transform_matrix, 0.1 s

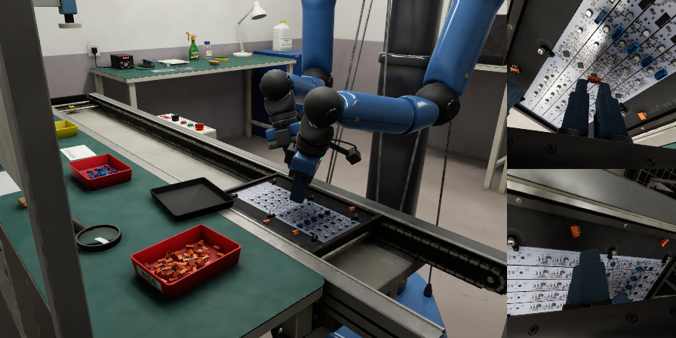R 356 -75 829, 6 36 -93, -33 89 32, 0. L 445 -12 825, -12 -29 -95, 93 29 -21, 13. Base. Camera 1154 443 1215, -72 -59 -37, -64 77 0
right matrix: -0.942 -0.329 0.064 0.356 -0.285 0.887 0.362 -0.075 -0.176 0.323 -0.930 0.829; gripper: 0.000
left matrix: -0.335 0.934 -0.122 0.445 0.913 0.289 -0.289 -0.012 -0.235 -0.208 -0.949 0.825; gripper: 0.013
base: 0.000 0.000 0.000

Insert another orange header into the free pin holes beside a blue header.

right matrix: -0.760 -0.648 0.048 0.351 -0.612 0.739 0.281 -0.073 -0.217 0.184 -0.959 0.828
left matrix: 0.106 0.987 -0.119 0.454 0.966 -0.131 -0.223 -0.008 -0.236 -0.091 -0.968 0.824; gripper: 0.000
